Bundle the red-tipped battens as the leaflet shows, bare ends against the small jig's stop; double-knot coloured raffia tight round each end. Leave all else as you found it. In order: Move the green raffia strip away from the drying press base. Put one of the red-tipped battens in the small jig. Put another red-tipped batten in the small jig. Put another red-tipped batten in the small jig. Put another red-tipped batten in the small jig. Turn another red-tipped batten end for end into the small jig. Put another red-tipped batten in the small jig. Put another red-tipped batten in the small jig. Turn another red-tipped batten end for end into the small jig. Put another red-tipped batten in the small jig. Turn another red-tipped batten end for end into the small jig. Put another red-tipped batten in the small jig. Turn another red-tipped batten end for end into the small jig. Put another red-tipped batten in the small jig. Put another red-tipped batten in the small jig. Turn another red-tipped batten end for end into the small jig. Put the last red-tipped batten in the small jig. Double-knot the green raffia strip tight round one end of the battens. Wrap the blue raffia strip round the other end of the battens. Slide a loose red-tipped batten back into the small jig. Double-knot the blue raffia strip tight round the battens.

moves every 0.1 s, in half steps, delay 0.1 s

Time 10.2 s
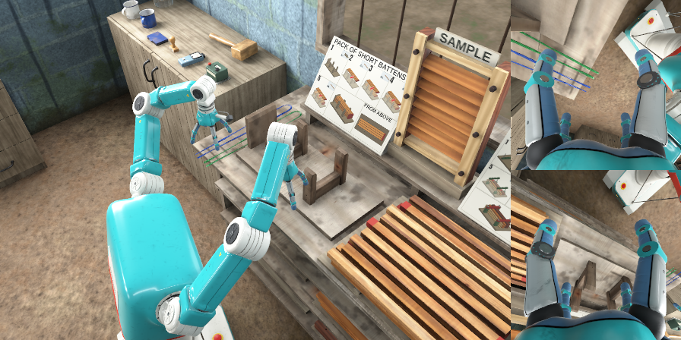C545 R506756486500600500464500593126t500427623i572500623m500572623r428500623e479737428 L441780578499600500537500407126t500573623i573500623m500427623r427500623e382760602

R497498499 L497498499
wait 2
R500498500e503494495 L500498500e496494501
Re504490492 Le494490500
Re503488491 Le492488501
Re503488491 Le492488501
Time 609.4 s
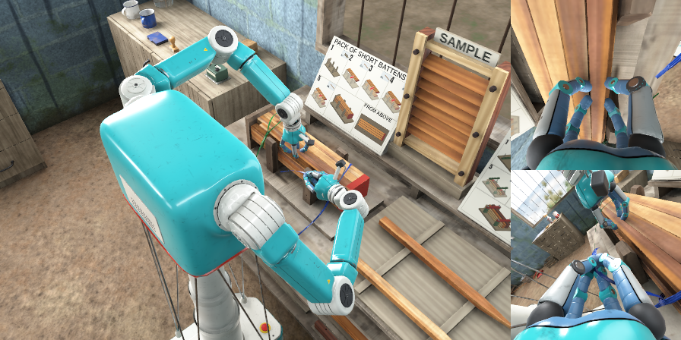C545 R527768510447524581527596489000t500496625i507500626m500504627r493500627e531759399 L518779553511599510489511401028t500524622i516500622m500484622r475500623e460683574

L511498482
L511498482
L511498482
L512498484
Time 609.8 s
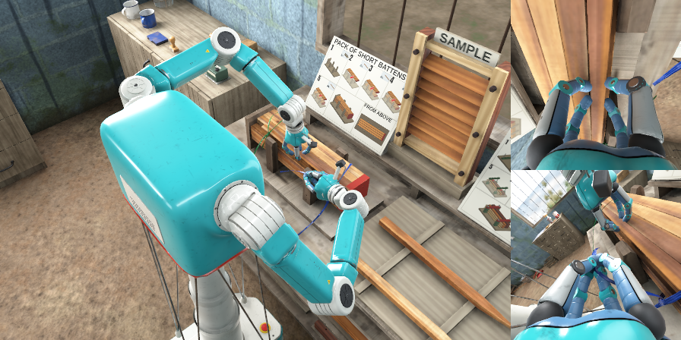C545 R527768510447524581527596489000t500496625i507500626m500504627r493500627e531759399 L520779550511599510489511401028t500524622i516500622m500484622r475500623e462683572

L512498484
hold
hold
hold
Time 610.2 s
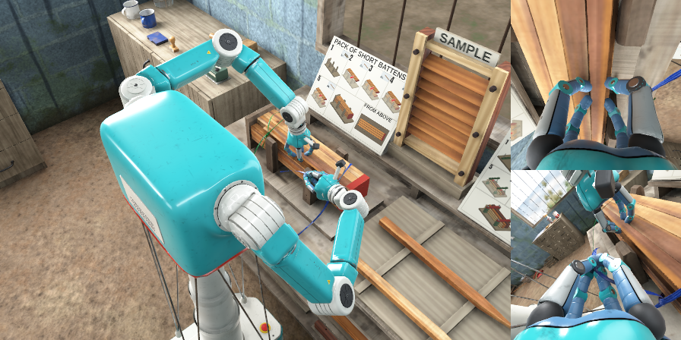C545 R527768510447524581527596489000t500496625i507500626m500504627r493500627e531759399 L522779548511599510489511401028t500524622i516500622m500484622r475500623e464683571

Li466500475r538500473
hold
L502498493
L505494490499500496500
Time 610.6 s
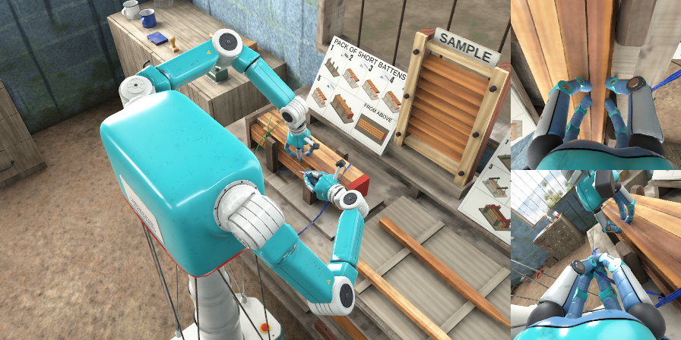C545 R527768510447524581527596489000t500496625i507500626m500504627r493500627e531759399 L522779548511599510489511401028t500524622i516500622m500484622r475500623e464683571

L508492487
L510488484497500497500
L510486484496500495500
L510484486496500495500
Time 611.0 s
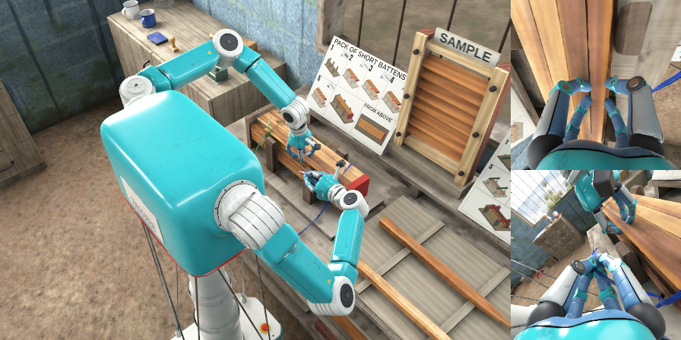C545 R527768510447524581527596489000t500496625i507500626m500504627r493500627e531759399 L523779546512599509489510401028t500525622i516500622m500484622r475500623e464684570

L510484486496500495500
L510484486494500496500
L510484486494500496500
L508484487496500495500
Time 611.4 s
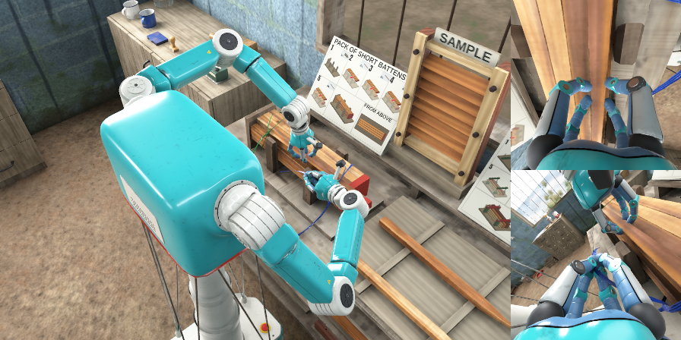C545 R527768510447524581527596489000t500496625i507500626m500504627r493500627e531759399 L525776544515599505489507401028t500525622i516500622m500484622r475500623e464683570

L508484487496500495500
L509486489
L507488489497500497500
L508488487
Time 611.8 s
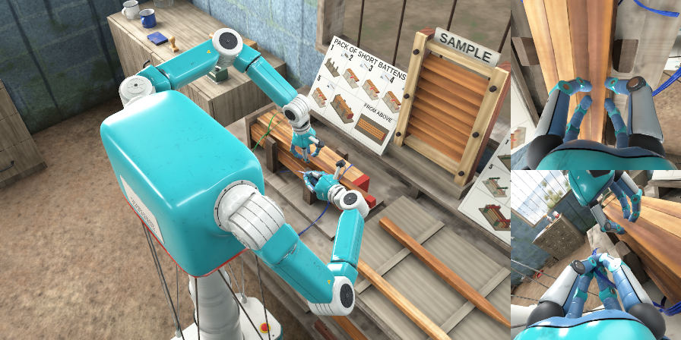C545 R527768510447524581527596489000t500496625i507500626m500504627r493500627e531759399 L527774541517598503490505401028t500524622i516500622m500484622r475500623e464683570

L508488487497500497500i467500476m499533474
L506492492499500498500
L499496498
hold
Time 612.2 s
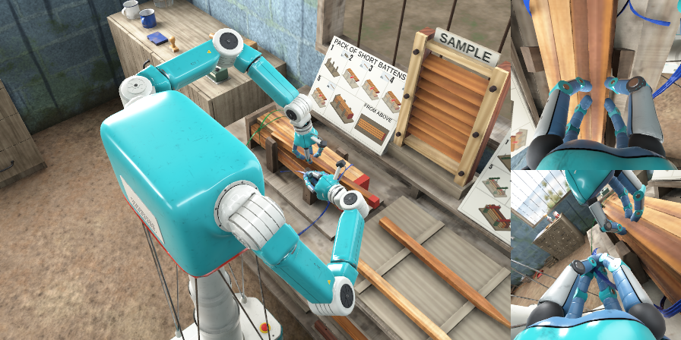C545 R527768510447524581527596489000t500496625i507500626m500504627r493500627e531759399 L529773539519598501490503401028t500525622i516500622m500484622r475500623e465683569

hold
hold
hold
hold
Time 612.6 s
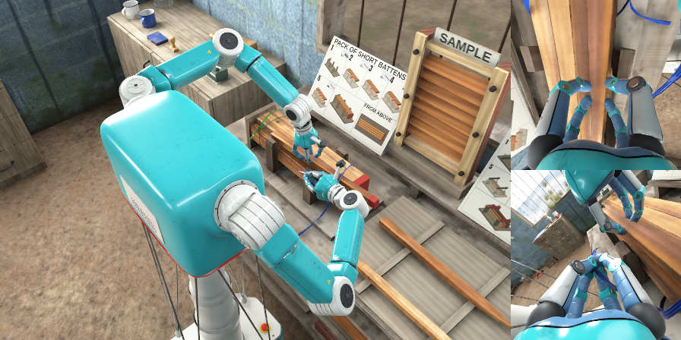C545 R527768510447524581527596489000t500496625i507500626m500504627r493500627e531759399 L529773539519598502490504401028t500525622i516500622m500484622r475500623e465683569

L498488507510500499500
L500482515523500499500e517470476
L504482520525500492500
L509488520522500484500
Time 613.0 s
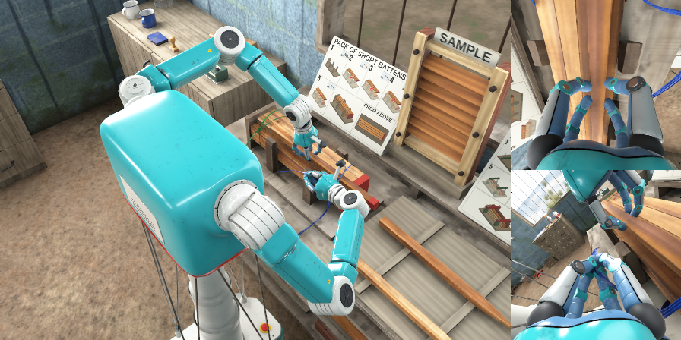C545 R527768510447524581527596489000t500496625i507500626m500504627r493500627e531759399 L529771542520597512490514402027t500524622i516500622m500484622r475500623e466679567

L509494522521498481500
L511496522519498479500
L512496519518500477500
L510498518520500477500
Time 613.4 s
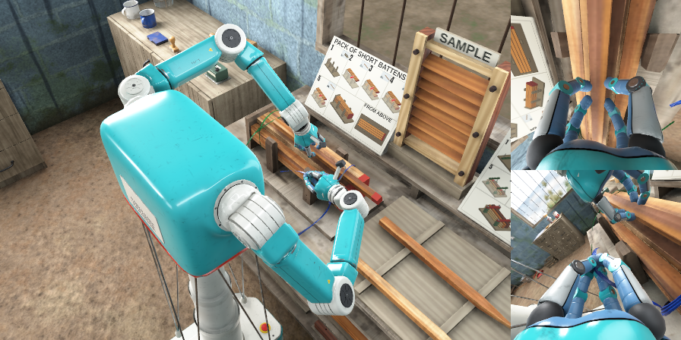C545 R527768510447524581527596489000t500496625i507500626m500504627r493500627e531759399 L532771547533590527494530405027t500524622i516500622m500484622r475500623e468676565

L507500515519500475500
L506502511519500475500e499532509
L506502511519500475500e493544517
L506502511519500475500e494552514
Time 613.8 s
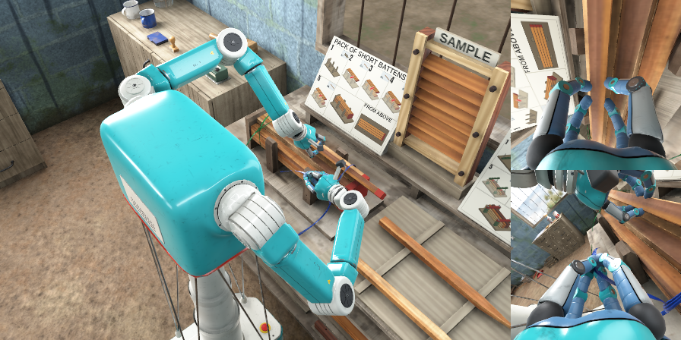C545 R527768510447524581527596489000t500496625i507500626m500504627r493500627e531759399 L535771551549578539501544410027t500524622i516500622m500484622r475500623e468679565

L503502510519500475500e492552515
L504502507519500475500e491554511
L502504508518500477500e490556509
L501504504515500482500e490552507
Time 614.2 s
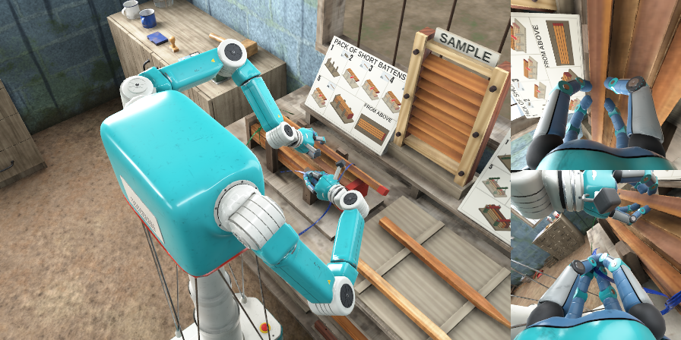C545 R527768510447524581527596489000t500496625i507500626m500504627r493500627e531759399 L536772553561563548509554417027t500524622i516500622m500484622r475500623e466691568

L500506500510500486500e491544505
L500504500507500489500e492534502
hold
hold
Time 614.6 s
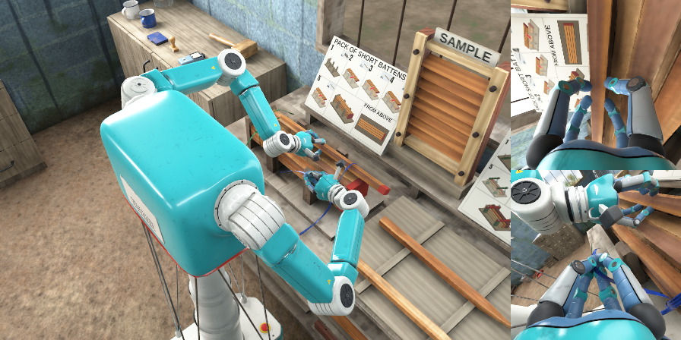C545 R527768510447524581527596489000t500496625i507500626m500504627r493500627e531759399 L537774554567552553516560422027t500524622i516500622m500484622r475500623e464700569

L497498499
hold
Li467499476m499533474
Li467499477m499533475r538499473
Li467499477m499533475
L498498501t500487494i481500490m499519489r522500489
L498500501t500501500i499500500m500501500r501500500e495512504
Lt500501500i501500500m500499500r499500500e495512504
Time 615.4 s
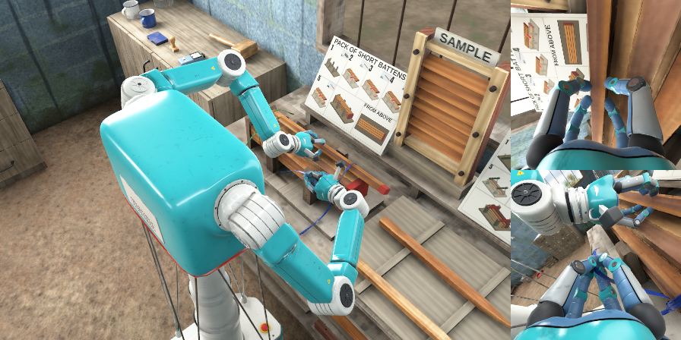C545 R527768510447524581527596489000t500496625i507500626m500504627r493500627e531759399 L537774554567552553516560421027t500524622i516500622m500484622r475500623e464701569

Lt500502500i502500500m500498500r498500500
hold
hold
Li499500499
Lm500501499e498506501
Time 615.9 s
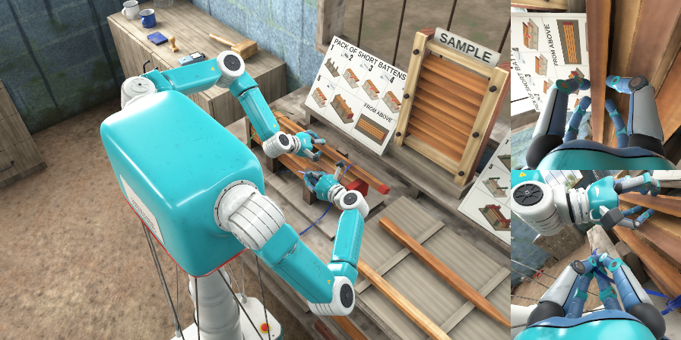C545 R527768510447524581527596489000t500496625i507500626m500504627r493500627e531759399 L537774554567552553516560422034t500528622i520500623m500481622r472500623e463702570

L496496495t500499499e493512504
L494496494e491518505
L492496494t500498500m500501500e493514504
L492494496t500498500i498500500e493512504
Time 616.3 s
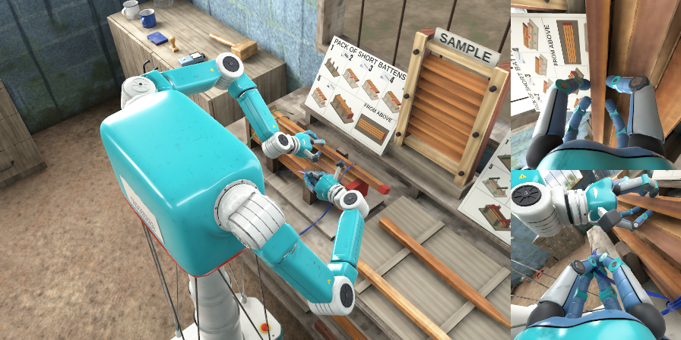C545 R527768510447524581527596489000t500496625i507500626m500504627r493500627e531759399 L536774553567552553516560422033t500528622i519500622m500481622r472500623e462704570

L494494496r502500499e491516505
L492494494e489518506
L492494494i498500499m500502499e491514505
L492494494t500498499e491514505
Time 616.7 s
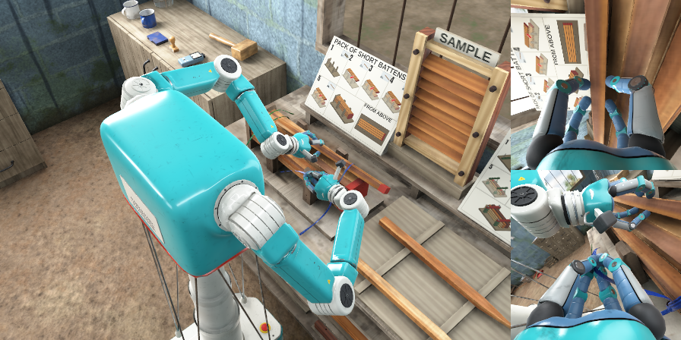C545 R527768510447524581527596489000t500496625i507500626m500504627r493500627e531759399 L535773552567552553516560422033t500527622i519500623m500481622r471500623e460707572

L494496494r503500499e492516502
L492494494501500502500m500501500e492514502
L487490494i501500500m500500501r502500500e489512506
L481486493496500506500t500498500e482508514
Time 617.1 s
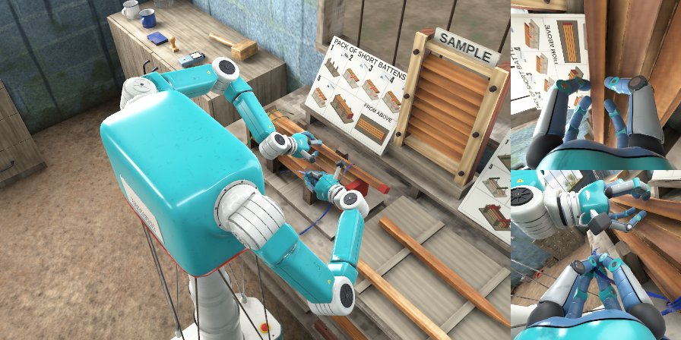C545 R527768510447524581527596489000t500496625i507500626m500504627r493500627e531759399 L533773551567552553515560422030t500525621i518500622m500482622r473500622e458710573

L475482493491500511500i501500500m500499500r500500501e475506521
L472482497487500517500t500500501i507500500m500493500e474498523
L473484502482500523500i507500501e478482524
L475486506481500525500t500502501m500493501e481472525
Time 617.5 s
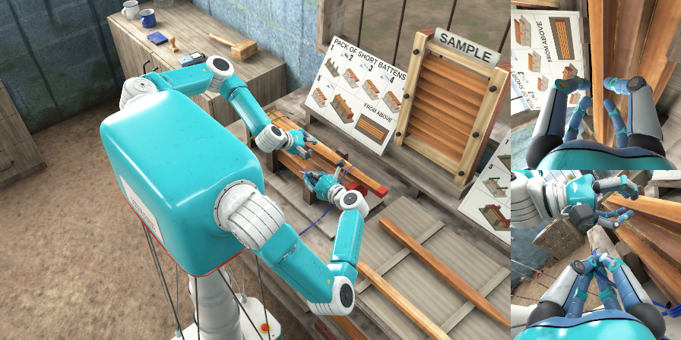C545 R527768510447524581527596489000t500496625i507500626m500504627r493500627e531759399 L528770551561563548509555417032t500524622i521500622m500479622r473500623e454711577

L476488510479500526500t500502501i504500501e480472523
L473490515478500524500e476472524
L471494522480500523500
L471500526479500526500m500499500
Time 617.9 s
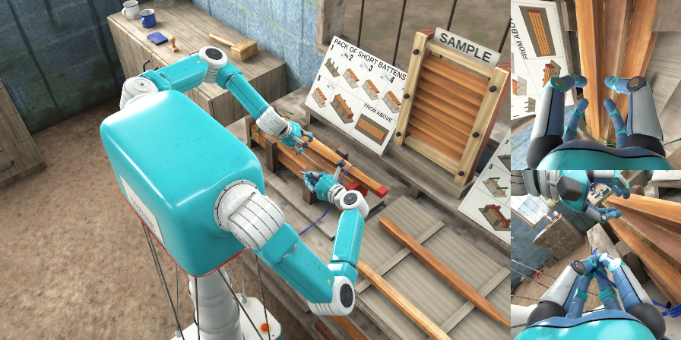C545 R527768510447524581527596489000t500496625i507500626m500504627r493500627e531759399 L522769553547580538500543410039t500526623i526500623m500474623r473500623e449705582

L472502530479500526500
L471502533479500526500
L469502533479500526500
L476502524485500519500
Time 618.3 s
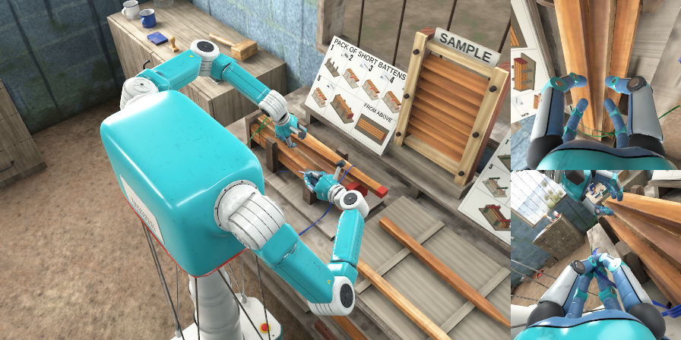C545 R527768510447524581527596489000t500496625i507500626m500504627r493500627e531759399 L515770560530592524493527404039t500526623i526500623m500474623r473500623e443701587

L489500510492500509500
hold
hold
hold
L499502496503500497500t500496500i495500500m500504500r505500500
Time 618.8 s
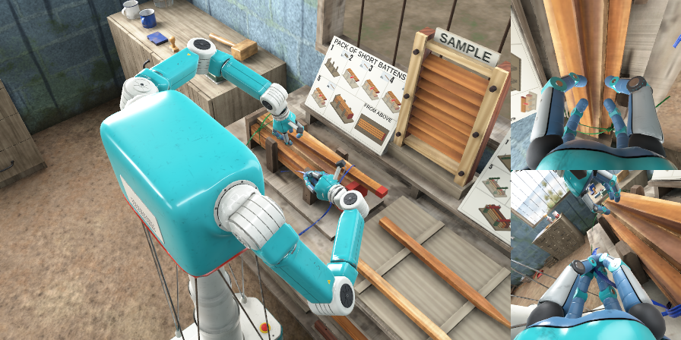C545 R527768510447524581527596489000t500496625i507500626m500504627r493500627e531759399 L513770562524595519491521403040t500526623i526500623m500473623r473500623e441700588

L498508494
L498510492503500497500t500495500m500504500r505500500
L498510494504500494500t500496500i495500500m500505500r505500500
L498510494t500496500i495500500r505500500e505504496
